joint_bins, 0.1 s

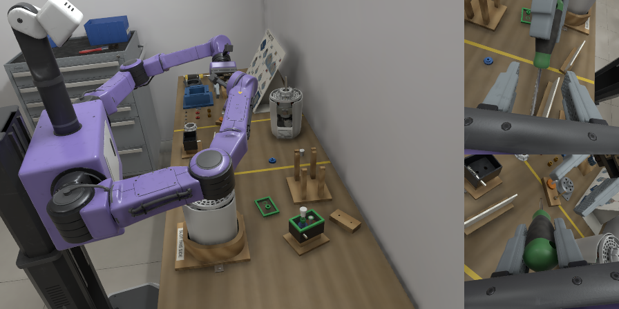R joints 94 7 99 73 97 62 -101, 523 199 230, 1 79 -62, 59 50 64, 33. L joints 98 62 92 74 109 115 -111, 531 284 238, -13 -81 -57, -99 8 11, 55. Torso joints 641. Base. Camera 268 -883 763, 18 82 -55, 96 -27 -9

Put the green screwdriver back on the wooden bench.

128 128 128 128 128 128 128 1 124 129 129 135 132 118 133 150 128 128 128 128
